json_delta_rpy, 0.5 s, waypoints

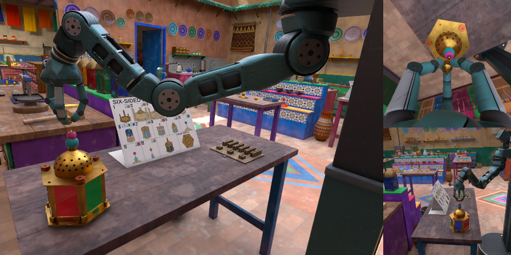R 485 442 294, 0 0 -100, -85 -53 0, 18, tips 0 -17 152, 14 8 152, -17 10 152. Base. Camera -184 603 466, 70 -66 -29, -67 -74 6

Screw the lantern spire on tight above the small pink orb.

{"arm": {"position": {"x": 1.4, "y": -7.0, "z": -11.8}, "rotation": {"roll": 0.4, "pitch": 0.0, "yaw": 0.0}, "grip": 0.02, "thumb": {"thumb_x": 0.0, "thumb_y": 7.4, "thumb_z": -3.5}, "index": {"index_x": -10.9, "index_y": -6.6, "index_z": -5.9}, "middle": {"middle_x": 10.2, "middle_y": -5.6, "middle_z": -5.1}}, "base": {"forward": 0.2, "left": 0.0, "turn_left": 0.0}}
